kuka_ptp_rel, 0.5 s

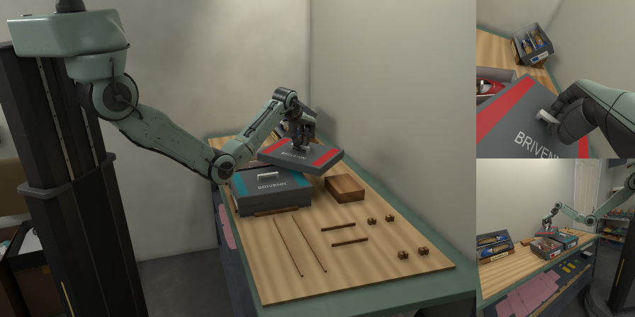R joints -64 39 82 7 -82 -10, 355 669 185, 2 4 -100, 24 97 4, 9, tips 20 41 148, 30 69 150, 9 69 150, -13 52 67. Torso joints 646. Base. Camera 732 -659 767, -40 82 -41, 91 41 -7

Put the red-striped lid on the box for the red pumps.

PTP_REL {A1 -5.68, A2 0.35, A3 -0.67, A4 11.90, A5 -4.08, A6 -17.00}
GRIP(0.0)
